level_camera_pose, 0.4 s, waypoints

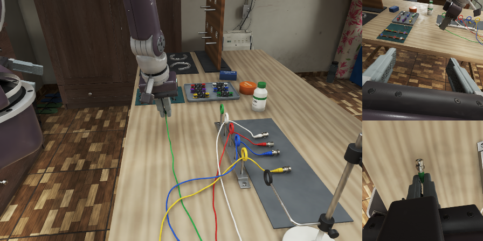R -50 350 646, 12 95 29, 99 -12 -4, 8. L -411 249 662, 92 32 25, 22 11 -97, 94. Camera 423, -1 51 86, 100 1 0
R487587412512595529599488496008 L397562415592532525522511403094

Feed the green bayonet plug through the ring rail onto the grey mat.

R496586415511597523588501452000 L397562416592532525522511403094
